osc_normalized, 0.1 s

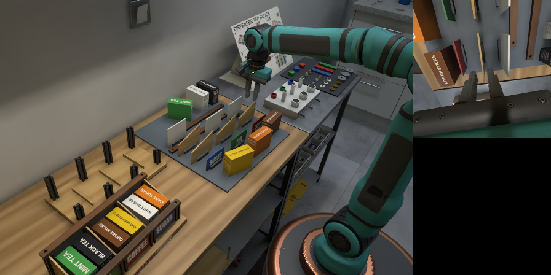R 569 -89 131, 0 -1 -100, 99 11 0, 20. Camera 20 881 780, 48 -62 -62, -77 -64 5

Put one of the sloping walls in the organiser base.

[-0.002, 0.007, -0.002, 0.000, 0.000, 0.000, 0.63]
